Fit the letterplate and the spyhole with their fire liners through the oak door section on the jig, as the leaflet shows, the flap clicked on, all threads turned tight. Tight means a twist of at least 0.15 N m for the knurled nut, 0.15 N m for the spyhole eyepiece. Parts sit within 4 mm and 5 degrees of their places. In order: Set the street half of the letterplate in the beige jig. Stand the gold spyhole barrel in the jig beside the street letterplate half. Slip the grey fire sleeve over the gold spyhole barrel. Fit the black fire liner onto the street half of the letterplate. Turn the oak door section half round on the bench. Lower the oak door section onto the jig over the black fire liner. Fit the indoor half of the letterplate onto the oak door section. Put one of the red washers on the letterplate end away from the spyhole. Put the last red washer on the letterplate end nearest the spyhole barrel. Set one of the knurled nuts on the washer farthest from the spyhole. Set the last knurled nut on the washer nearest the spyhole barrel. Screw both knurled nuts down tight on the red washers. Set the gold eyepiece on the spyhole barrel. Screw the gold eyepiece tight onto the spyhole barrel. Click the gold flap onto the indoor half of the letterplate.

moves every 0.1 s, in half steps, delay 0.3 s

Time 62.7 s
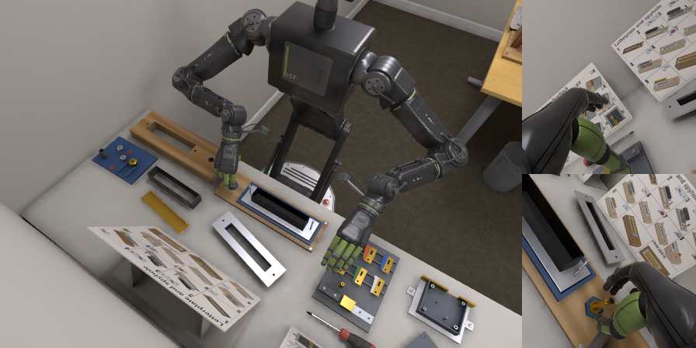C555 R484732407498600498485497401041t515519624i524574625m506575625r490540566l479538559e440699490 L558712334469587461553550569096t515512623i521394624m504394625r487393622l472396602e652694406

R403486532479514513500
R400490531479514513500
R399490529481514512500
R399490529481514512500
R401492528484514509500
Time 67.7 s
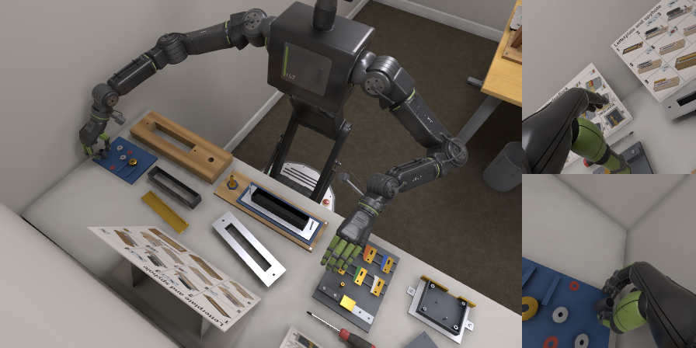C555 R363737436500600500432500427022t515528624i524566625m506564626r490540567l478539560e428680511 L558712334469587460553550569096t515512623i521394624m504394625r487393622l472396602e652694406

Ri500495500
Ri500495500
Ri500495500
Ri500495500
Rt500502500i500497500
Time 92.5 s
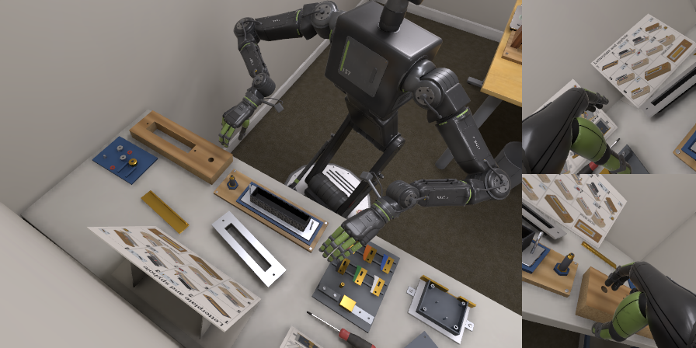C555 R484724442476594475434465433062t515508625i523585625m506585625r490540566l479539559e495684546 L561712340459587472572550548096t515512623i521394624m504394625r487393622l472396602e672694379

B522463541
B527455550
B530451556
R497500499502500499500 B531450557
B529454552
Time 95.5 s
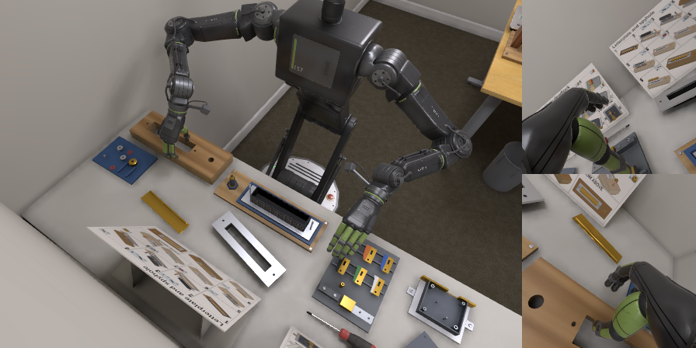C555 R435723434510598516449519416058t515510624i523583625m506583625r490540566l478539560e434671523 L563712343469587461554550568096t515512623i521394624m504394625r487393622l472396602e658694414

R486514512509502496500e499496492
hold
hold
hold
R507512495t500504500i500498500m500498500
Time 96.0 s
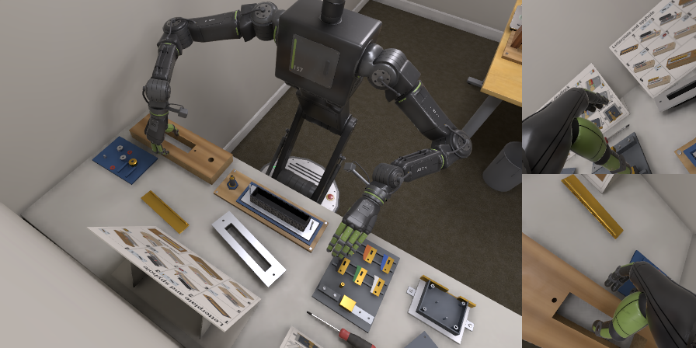C555 R427727440520593532450538422058t515510624i523583625m506583625r490540566l478539560e433670520 L563712343469587461554550568096t515512623i521394624m504394625r487393622l472396602e658694414

R510526492t500510499i500495500m500495499r500500498l500500498
R508532492t500504500i500498500m500498500r500500499l500500499
R503530497t500498500m500501500r500500501
R503528501r500500501l501500501
R502528504m500501500
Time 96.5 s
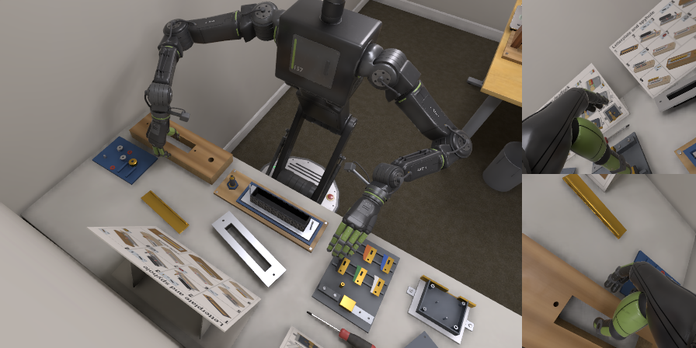C555 R429731439520593532450538422049t515517624i523580625m506580625r490540565l478539559e434672519 L563712343469587461554550568096t515512623i521394624m504394625r487393622l472396602e658694414

R501526502
R501522502
R501514502
hold
hold
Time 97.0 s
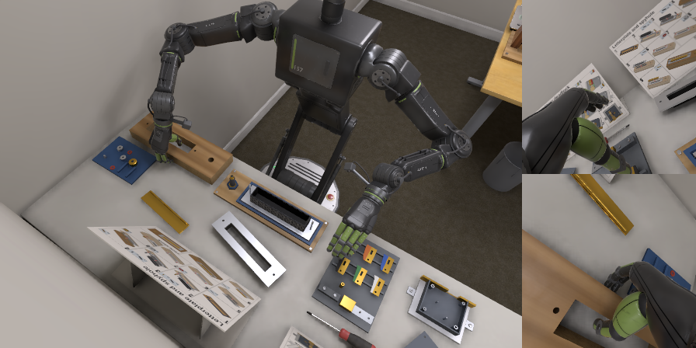C555 R429739438520593532450538422054t515513624i523581625m506581625r490540566l479539560e434675518 L563712343469587461554550568096t515512623i521394624m504394625r487393622l472396602e658694414

hold
Rt500505500i500495500m500495500
hold
Rt500505500i500495500m500495500
Rt500504500i501500500m500499500
Rt500504500i500501500m500501500
Rt500499500i500499500m500499500
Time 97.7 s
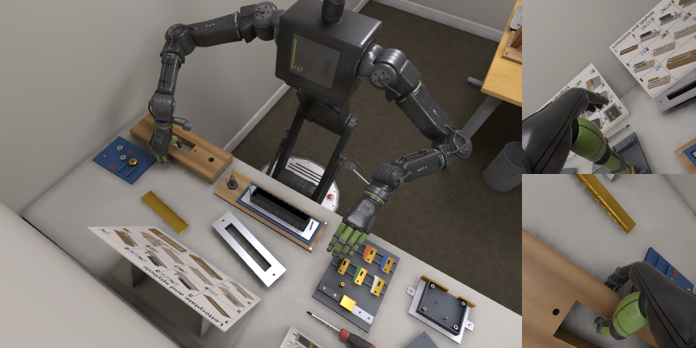C555 R429740438520593532450537422047t515516624i523578625m506578625r490540566l479539560e435676518 L563712343469587461554550568096t515512623i521394624m504394625r487393622l472396602e658694414

Rt501514497i499491499m500491498r500500498l500500499
Rt502529492i499483497m499484496r500500497l500500497
Rt504538486i498479495m499480493r500500497
Rr500500497l501500497
R501494502t504539486i498479495m499479493r500500497
R501488502500500500500r500500497l501501498
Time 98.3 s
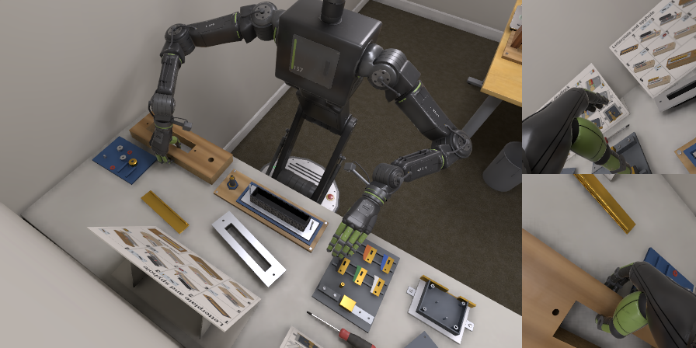C555 R429740438520593531450537422040t515521624i524575625m506575625r490540564l479539557e435676518 L563712343469587461554550568096t515512623i521394624m504394625r487393622l472396602e658694414

R501482502r500500497l500500498
R500474500
R502468499i498477494r500501497l500500498
R502464499
R502464499504500498500
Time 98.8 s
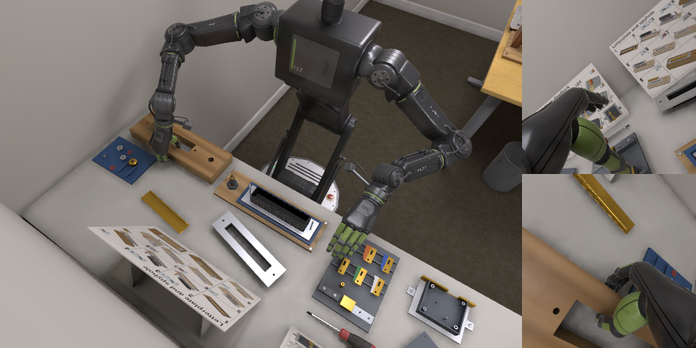C555 R429739438519593531450536422039t515522624i524576625m506576625r491540560l479540554e434675519 L563712343469587461554550568096t515512623i521394624m504394625r487393622l472396602e658694414

Rr499501499l500501499
hold
R502492499
R502492499503500497500t503537485r500501499l500501499
hold
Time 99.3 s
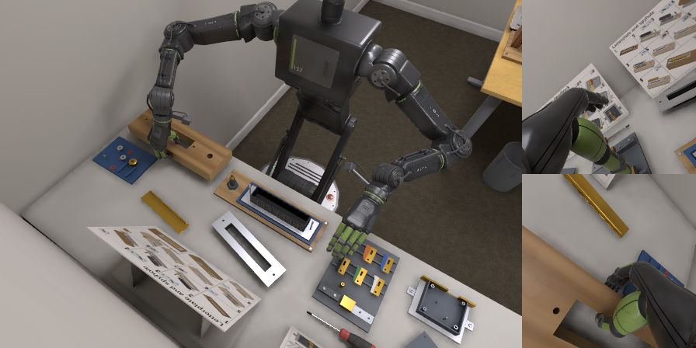C555 R429734438519593531450536422039t515522624i524576625m506576625r490541557l479540552e434673519 L563712343469587461554550568096t515512623i521394624m504394625r487393622l472396602e658693414

hold
R503468501504500500500
R504448500504496500500
R508450499504486500500
R514468498506474500500
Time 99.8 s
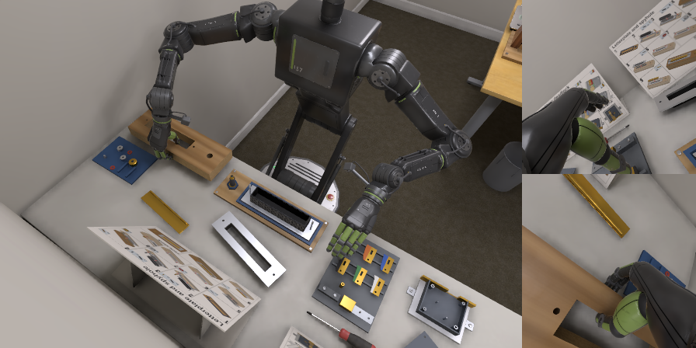C555 R429734438520593531450537422039t515522624i524576625m506576625r490542556l478542551e434674519 L563712343469587461554550568096t515512623i521394624m504394625r487393622l472396602e658694414

R518480497504466498500
R518488497503464497500
R519492499503464497500
R518492501502464499500e498492496
R518492501502464499500
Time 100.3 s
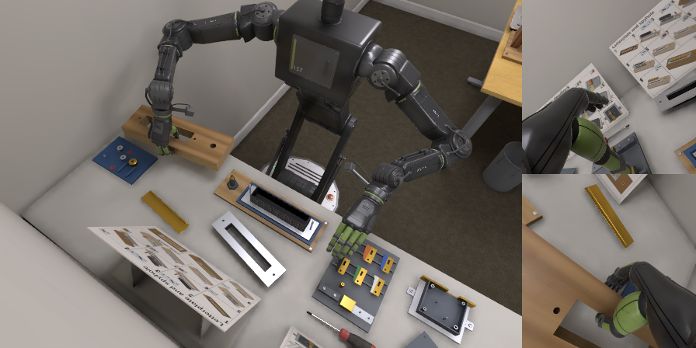C555 R431726438512593536467537414039t515522624i524576625m506576625r490542556l478542551e433671518 L563712343469587461554550568096t515512623i521394624m504394625r487393622l472396602e658694414

R519492503504464498500
R520492502504464498500
R519492503504464498500
R517490504504464498500
R518492508504464500500
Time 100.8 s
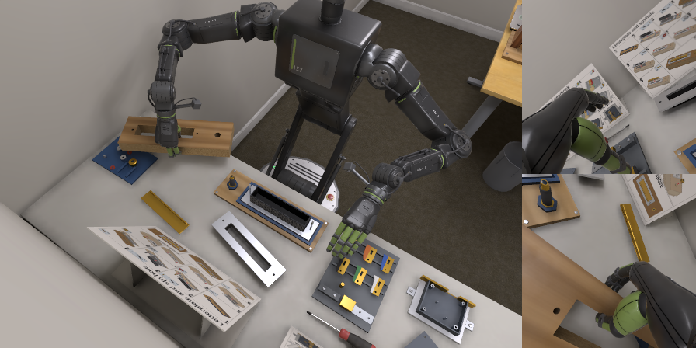C555 R435726438500593537498537407039t515522624i524576625m506576625r490542556l478542551e433671518 L563712343469587461554550568096t515512623i521394624m504394625r487393622l472396602e658694414

R516492508503464501500
R516492508504466500500
R515490509504466500500
R517490510503464501500
R514492514503464501500
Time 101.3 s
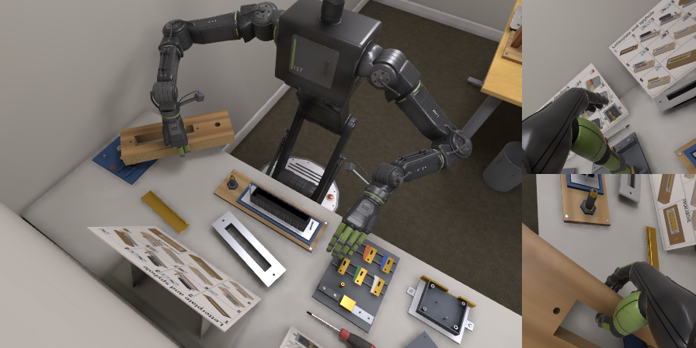C555 R439726439487593535529537412039t515522624i524576625m506576625r490542556l478542551e433671518 L563712343469587461554550568096t515512623i521394624m504394625r487393622l472396602e658694414

R514492514504464500500
R512492512504464500500
R514490512503464501500
R512492514503466501500
R511492515503464501500
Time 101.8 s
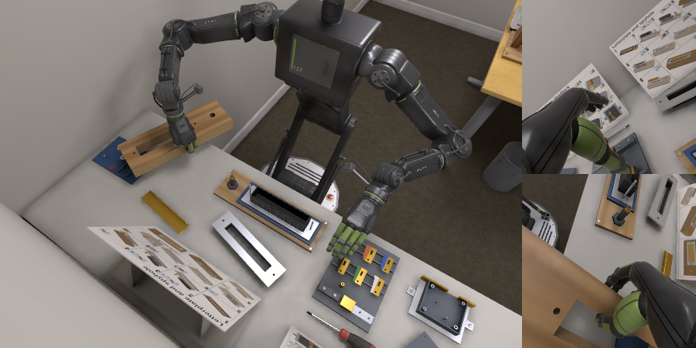C555 R442726442475593528559538429039t515522624i524576625m506576625r490542556l478542551e433671518 L563712343469587461554550568096t515512623i521394624m504394625r487393622l472396602e658694414

R509492516503464501500
R510490518503464501500e498492501
R507490517503464503500e498492505
R507490517503466503500e499494503
R507492517503464501500e499496503
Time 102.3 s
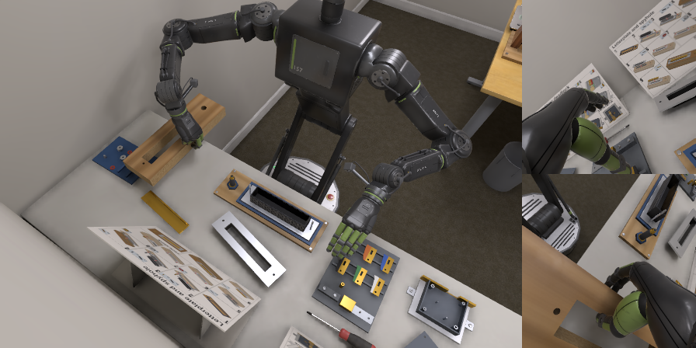C555 R444726445468593519578537450039t515522624i524576625m506576625r490542556l478542551e434671519 L563712343469587461554550568096t515512623i521394624m504394625r487393622l472396602e658694414

R505492517501464502500e499494503
R502492516502464504500
R502490516502466504500
R502492516502466504500
R501492517502464504500
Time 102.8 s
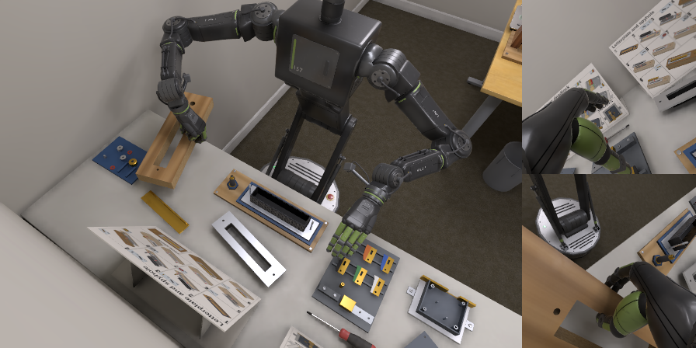C555 R444726449464593507591537479039t515522624i524576625m506576625r490542556l478542551e433670521 L563712343469587461554550568096t515512623i521394624m504394625r487393622l472396602e658694414

R499490518501464502500
R499490518501464502500
R498490516500464504500
R496492517500464504500
R494492516501464502500
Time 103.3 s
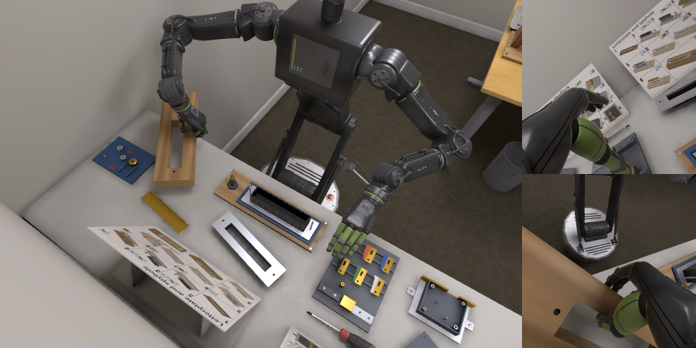C555 R443726453464593494592537513039t515522624i524576625m506576625r490542556l478542551e433669523 L563712343469587461554550568096t515512623i521394624m504394625r487393622l472396602e658693414

R494492516501464502500
R493490514499466503500
R493490514499466503500
R492490512499464503500
R490492513499464503500
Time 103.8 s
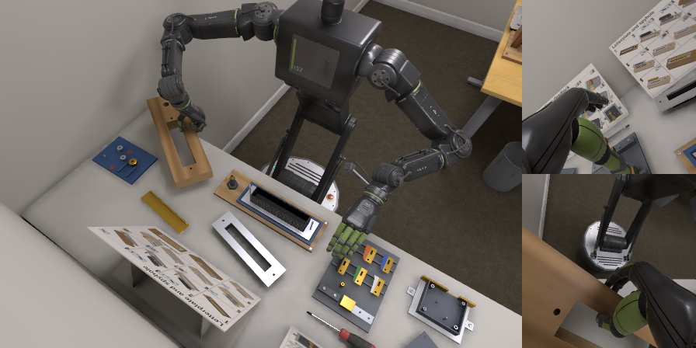C555 R442726457467593483583537541039t515522624i524576625m506576625r490542556l478542551e433669524 L563712343469587461554550568096t515512623i521394624m504394625r487393622l472396602e658693414

R489492511499464503500
R489492511499464503500
R489494511497466503500
R489500511497466503500
R494516507497476503500
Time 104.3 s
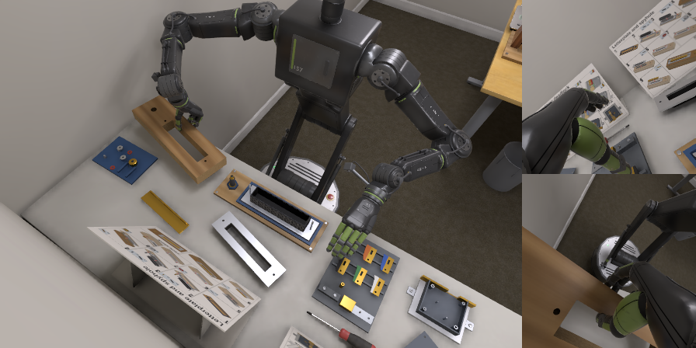C555 R439726459475593473565537567039t515522624i524576625m506576625r490542556l478542551e433668526 L563712343469587461554550568096t515512623i521394624m504394625r487393622l472396602e658693414

R499530503499490503500
R501534502
R501528502496500502500
R503514503
hold
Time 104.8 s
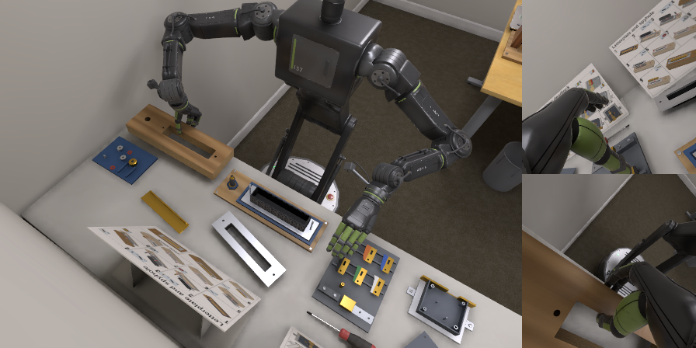C555 R436734460481593469549537579039t514522624i524576625m506576625r490542556l478542551e434670526 L563712343469587461554550568096t515512623i521394624m504394625r487393622l472396602e658693414

hold
hold
hold
hold
R503490501
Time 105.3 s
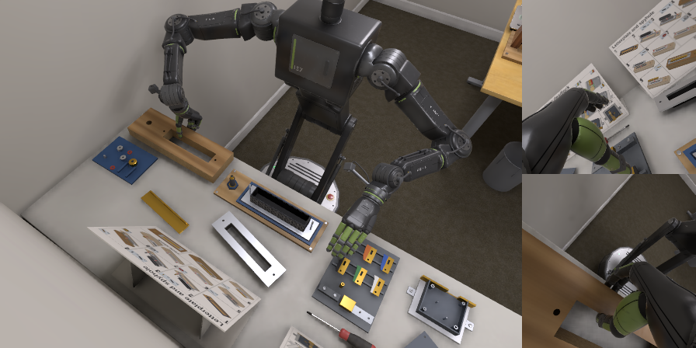C555 R436737460481593468549537579039t515522624i524576625m506576625r490542556l478542551e434671526 L563712343469587461554550568096t515512623i521394624m504394625r487393622l472396602e658693414

R504490500496500502500
hold
hold
hold
R502498504496502500500
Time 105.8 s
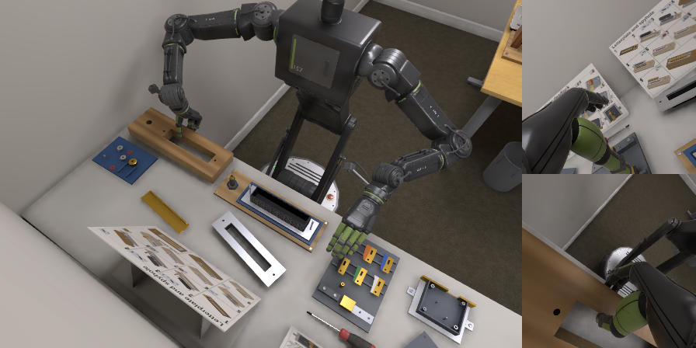C555 R436736460481593468550537578039t515522624i524576625m506576625r490542556l478542551e434671526 L563712343469587461554550568096t515512623i521394624m504394625r487393622l472396602e658693414

R502504504497502497500e499496498
R502504504497502497500e500498494
R503500501e500498500
R503500501
R503498503
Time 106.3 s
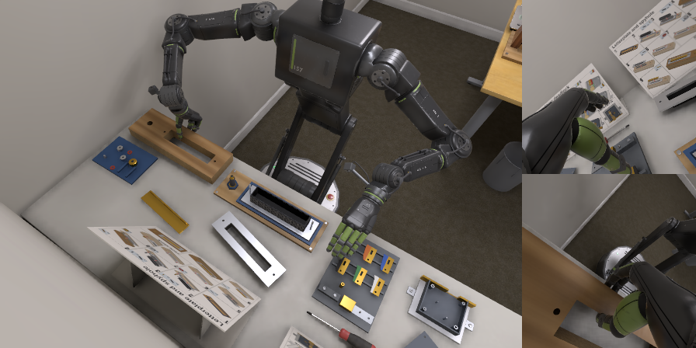C555 R436738460483593468551536578039t515522624i524576625m506576625r490542556l478542551e434671526 L563712343469587461554550568096t515512623i521394624m504394625r487393622l472396602e658694414

R503496503
hold
R501492502
hold
R502498499500500500500t503528491i497482496m500483495r500501500
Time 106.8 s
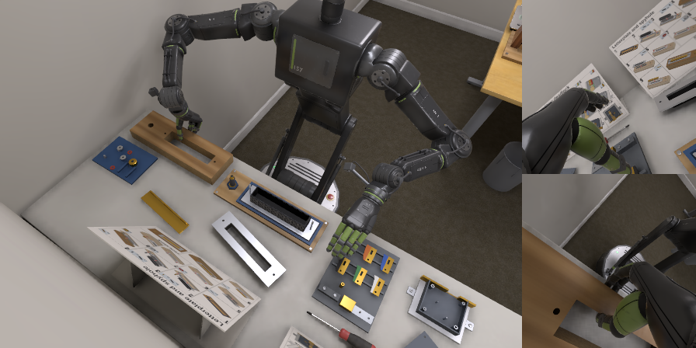C555 R437740460483593467552536577039t515522624i524576625m506576625r490542556l478542551e434671526 L563712343469587461554550568096t515512623i521394624m504394625r487393622l472396602e658694414

Rt501510498i499494499m500494499
R503496501t500499500i500501500m500501500r500499500
Rt500497500i501503500m500503500r500499500
Rt500496500i501505500m500505500
Rt500486500i500511500m500511500r500500503l500499504
Rt500488500i500509500m500509500r500499503l500499503
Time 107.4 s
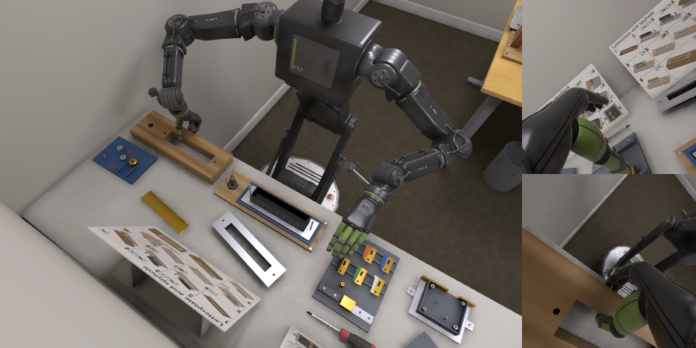C555 R437740460484593468552536578041t515521624i524577625m506577626r490542556l478542551e434672526 L563712343469587461554550568096t515512623i521394624m504394625r487393622l472396602e658694414

Rt500493500i499501500m500502500r500499507l501498506
Rt500499500m500497500l500499503
Rt500501500l500500503
Ri500499500r500500502l500500502
Rr500500502
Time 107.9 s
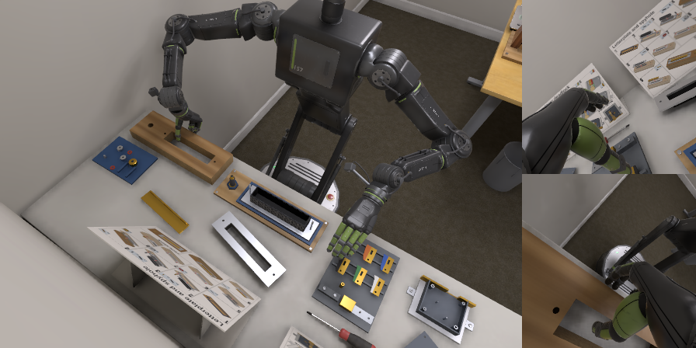C555 R437740460483593467552536577063t515508624i524586626m506587626r490540562l479540556e434671526 L563712343469587461554550568096t515512623i521394624m504394625r487393622l472396602e658694414

R501494502
R501474502r500500501l501500501
R500450500500502500500
R499436498500510500500
R498434496502520499500
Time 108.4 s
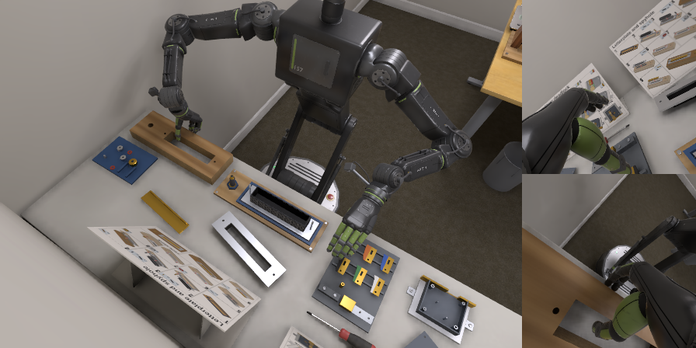C555 R437739460484593467552536578061t515509624i524584626m506585626r490540565l478539559e434671526 L563712343469587461554550568096t515512623i521394624m504394625r487393622l472396602e658694414

R497450493501528497500
R495470489501534497500
R495484489503536497500
R495490489503538497500
R495492489501538497500
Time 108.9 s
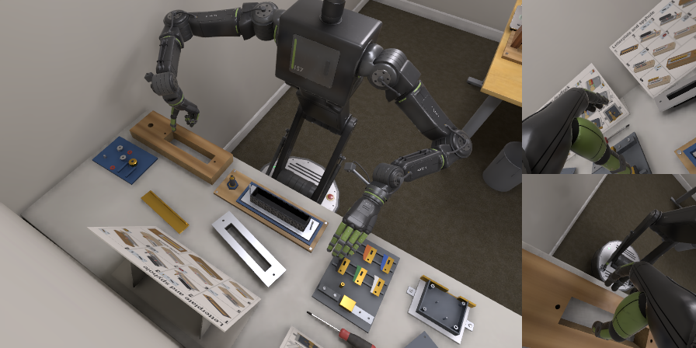C555 R436725459480594471564535568061t515509624i524584626m506585626r490540566l479539559e433668526 L563712343469587461554550568096t515512623i521394624m504394625r487393622l472396602e658694414

R495494489501538497500
R495494489501538497500
R495492489501536497500
R495492489501536497500e499496492
R495494489501538497500e498492496
